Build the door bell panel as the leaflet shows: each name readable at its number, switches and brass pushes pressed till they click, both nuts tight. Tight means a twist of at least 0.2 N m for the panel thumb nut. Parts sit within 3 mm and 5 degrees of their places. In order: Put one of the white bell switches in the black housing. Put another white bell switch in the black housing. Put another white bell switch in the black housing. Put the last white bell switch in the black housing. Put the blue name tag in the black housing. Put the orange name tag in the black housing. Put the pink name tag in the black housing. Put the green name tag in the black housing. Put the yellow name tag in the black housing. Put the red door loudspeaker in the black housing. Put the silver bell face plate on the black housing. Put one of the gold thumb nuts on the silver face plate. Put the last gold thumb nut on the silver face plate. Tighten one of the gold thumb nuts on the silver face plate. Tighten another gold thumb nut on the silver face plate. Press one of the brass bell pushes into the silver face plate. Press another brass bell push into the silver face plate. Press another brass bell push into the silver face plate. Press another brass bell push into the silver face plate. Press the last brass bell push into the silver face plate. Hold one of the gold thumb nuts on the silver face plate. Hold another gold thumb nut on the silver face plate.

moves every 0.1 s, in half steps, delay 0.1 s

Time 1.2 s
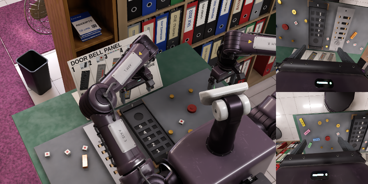C550 R587801507500600500415500447110e651714469 L498795491500600500415500447110e471719421

hold
B500500500
hold
R504502507
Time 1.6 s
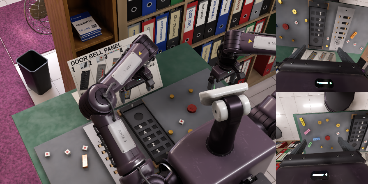C550 R587800505500600500416500446110e650714470 L498794489500600500415500447110e471719421

R507502511500500502500
R509500504501498504500
R514498499501498504500
R516498500501498504500e510504491
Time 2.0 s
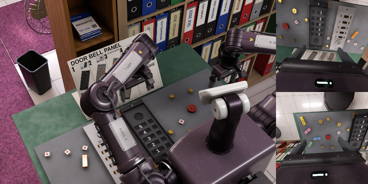C550 R589801508498600500416498446110e653716469 L498795491500600500415500447110e471719422

R517502504501496504500e512504491
R520504505501494506500e518514491
R522508507500494508500e524522490
R522512505500494510500e524526488
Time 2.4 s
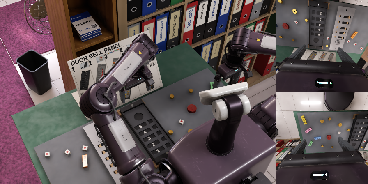C550 R594802509492600500418494442110e658720466 L498795491500600500415500447110e471719422

R519514501500490510500e524532490
R514516499500488510500
R510520498499486511500e522538497
R505524495499482513500e522544497
